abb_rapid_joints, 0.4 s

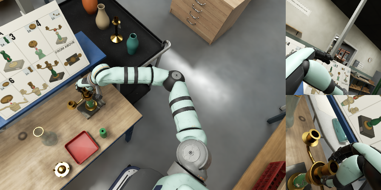R joints 65 63 -58 91 91 -65 37, 574 -236 1083, 0 0 -100, 91 41 0, 33, tips 13 17 105, 20 62 106, 5 62 106. L joints 35 69 8 111 132 -47 65, 432 228 1434, -3 -100 -6, -96 4 -27, 81, tips 13 10 103, 18 -89 104, 3 -89 105. Torso joints 355. Base. Camera 188 -22 1952, 17 -39 -91, -80 -59 11
T_ROB_R: MoveAbsJ [65.2,62.5,-58.1,90.5,91.0,-65.3,36.9], vmax, fine, tool0;
T_ROB_R: g_MoveTo 32.7;
T_ROB_R: Set_thumb [13.2,16.7,104.6];
T_ROB_R: Set_index [20.4,62.1,105.5];
T_ROB_R: Set_middle [4.9,62.0,105.6];
T_ROB_L: MoveAbsJ [34.6,68.5,8.3,111.3,132.1,-47.3,64.7], vmax, fine, tool0;
T_ROB_L: g_MoveTo 80.6;
T_ROB_L: Set_thumb [12.7,10.3,103.3];
T_ROB_L: Set_index [17.8,-89.0,104.3];
T_ROB_L: Set_middle [3.4,-89.5,105.3];
Set_torso [354.7];
Set_base [0.0,0.0,0.0];

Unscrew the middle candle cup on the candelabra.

T_ROB_R: MoveAbsJ [73.4,56.7,-67.5,94.4,80.0,-95.6,109.1], vmax, fine, tool0;
T_ROB_R: g_MoveTo 33.4;
T_ROB_R: Set_thumb [13.1,16.1,104.6];
T_ROB_R: Set_middle [4.9,62.1,105.5];
Set_base [-0.1,-0.1,0.0];
